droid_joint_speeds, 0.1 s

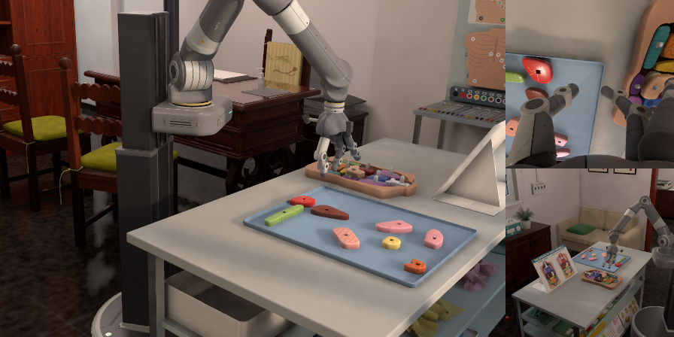R joints 48 38 49 119 -56 49 -48, 522 -59 914, 1 0 -100, 44 90 0, 40, tips 0 -32 176, 30 125 157, 0 31 178, -30 122 160. Torso joints 783. Base. Camera 596 -1759 1450, -17 93 -31, 98 19 4

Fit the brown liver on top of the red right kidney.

[0.34, 0.13, -0.06, -0.28, 0.02, 0.25, -0.81, 0.61, 0.000, 0.000, 0.000, 0.000, 0.000, 0.000, 0.000, 0.000, 0.000, 0.000, 0.000, 0.000, 0.000, 0.000, 0.000, 0.00]
